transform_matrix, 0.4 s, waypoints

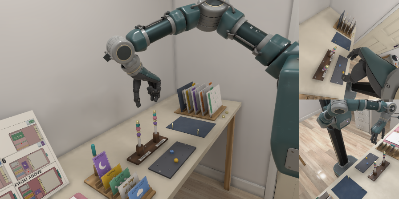R 517 -18 255, 2 0 -100, -14 -99 -1, 62, tips 15 8 124, 24 85 125, 6 86 126, -10 40 66, -21 39 60. Base. Camera 91 488 480, 60 -74 -32, -79 -61 -8
matrix: 0.989 -0.144 0.020 0.517 -0.144 -0.990 0.005 -0.018 0.020 -0.008 -1.000 0.255; gripper: 0.062; thumb: 0.015 0.008 0.124; index: 0.024 0.085 0.125; middle: 0.006 0.086 0.126; ring: -0.010 0.040 0.066; little: -0.021 0.039 0.060
base: 0.000 0.000 0.000

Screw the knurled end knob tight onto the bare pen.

matrix: 1.000 0.005 0.017 0.502 0.005 -1.000 0.005 -0.017 0.017 -0.005 -1.000 0.266; ring: -0.010 0.041 0.065; little: -0.021 0.039 0.059
